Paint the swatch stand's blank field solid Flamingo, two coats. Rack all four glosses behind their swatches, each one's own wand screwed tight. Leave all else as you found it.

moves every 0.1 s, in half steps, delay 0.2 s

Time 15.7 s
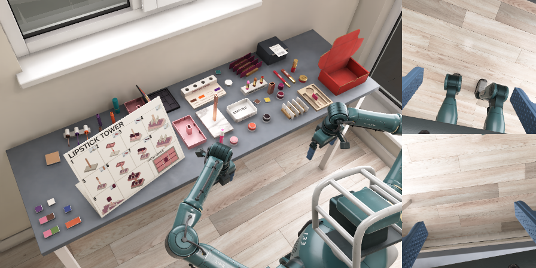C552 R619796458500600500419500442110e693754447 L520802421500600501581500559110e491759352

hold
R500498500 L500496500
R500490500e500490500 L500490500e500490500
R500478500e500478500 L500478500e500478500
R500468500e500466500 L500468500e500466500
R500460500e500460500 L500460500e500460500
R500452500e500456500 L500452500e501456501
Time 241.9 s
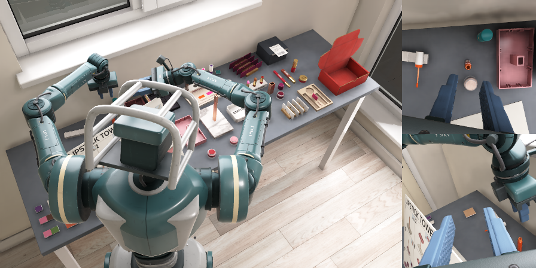C552 R441756495405530490490500599038e550727451 L408791521495598519597500523029e377731443

L501528499
L501546499
L500556497
L500562497
L499560499
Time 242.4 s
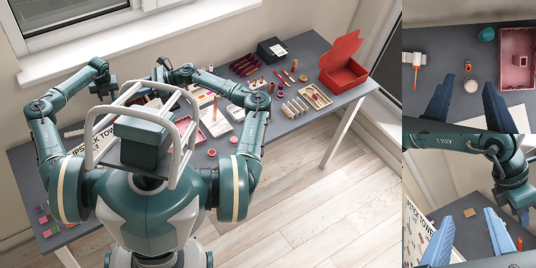C552 R441756495405530490490500599038e550727451 L409798520496598519597500523036e378735443

L501550499
L501536499
L501518499
hold
hold
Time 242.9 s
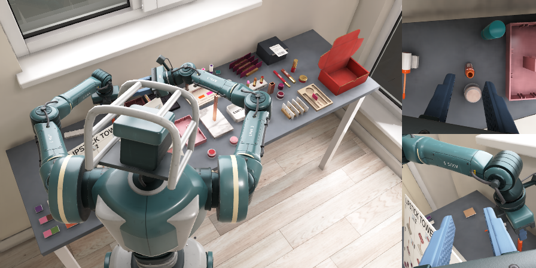C552 R441756495405530490490500599038e550727451 L409811520495598519597500523036e380740443

hold
hold
hold
L500498503
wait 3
L500518500
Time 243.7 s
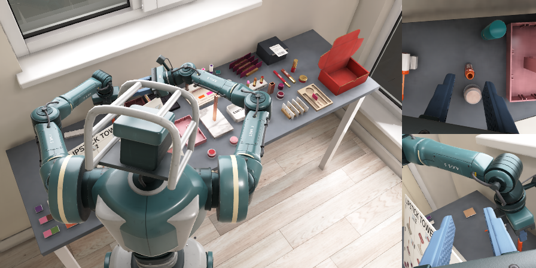C552 R441756495405530490490500599038e550727451 L409811520496598519597500523036e381740443

L501536501
L501548504501500501500
L500546508
L500538506
L499528504
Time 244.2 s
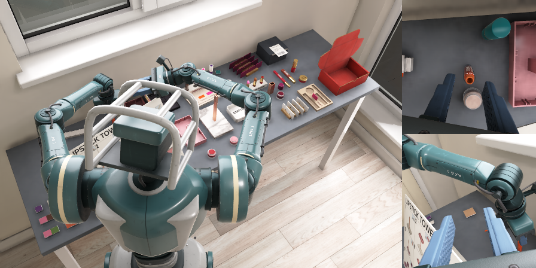C552 R441756495405530490490500599038e550727451 L409820521495598519597500523036e384744444

L500514503
hold
hold
hold
L497500500500500500464
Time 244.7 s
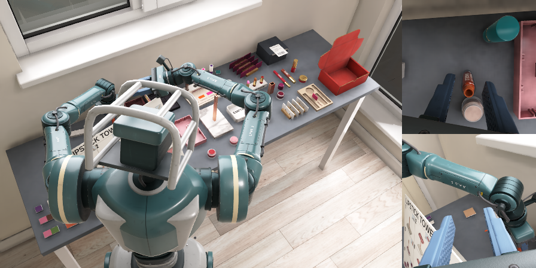C552 R441756495405530490490500599038e550727451 L409824522495598520597500523036e386747444

hold
L500500500
hold
hold
hold
L500490500
